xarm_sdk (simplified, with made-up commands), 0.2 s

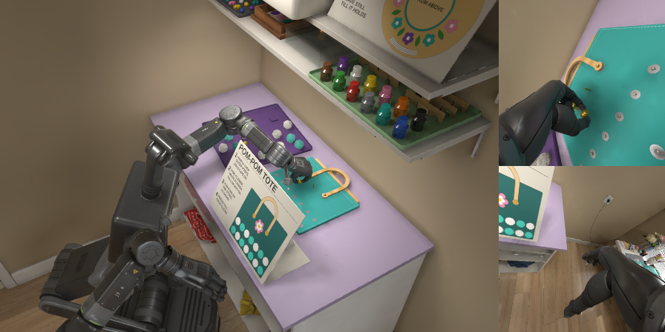R 320 -346 1043, 0 0 -100, 100 0 0, 96, tips 15 -12 123, 21 106 124, 4 106 125, -13 107 122, -28 104 102. L 611 272 839, -6 27 -96, -97 -23 0, 5, tips 15 -33 124, 16 -61 125, 7 -44 67, -10 -41 60, -21 -40 54. Base. Camera 514 -955 2060, -6 73 -68, 100 6 -3
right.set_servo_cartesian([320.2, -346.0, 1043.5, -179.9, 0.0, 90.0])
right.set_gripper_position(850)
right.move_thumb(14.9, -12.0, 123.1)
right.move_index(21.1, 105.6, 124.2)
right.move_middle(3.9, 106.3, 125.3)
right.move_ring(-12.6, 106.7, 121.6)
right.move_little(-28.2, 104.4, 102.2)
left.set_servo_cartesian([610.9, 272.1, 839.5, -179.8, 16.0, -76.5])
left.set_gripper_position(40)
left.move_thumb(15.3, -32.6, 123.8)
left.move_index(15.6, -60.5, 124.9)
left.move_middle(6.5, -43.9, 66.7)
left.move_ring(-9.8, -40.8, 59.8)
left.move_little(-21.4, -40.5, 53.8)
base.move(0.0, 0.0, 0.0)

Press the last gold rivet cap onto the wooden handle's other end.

right.set_servo_cartesian([320.0, -346.0, 1043.3, -179.9, 0.1, 90.0])
left.set_servo_cartesian([610.5, 273.1, 839.6, -179.9, 5.8, -76.0])
left.set_gripper_position(0)
left.move_thumb(15.4, -38.2, 122.7)
left.move_index(15.9, -55.9, 123.2)
left.move_middle(6.5, -44.7, 65.6)
left.move_ring(-9.8, -41.4, 58.2)
left.move_little(-21.4, -41.4, 52.9)
base.move(0.1, -0.1, 0.0)
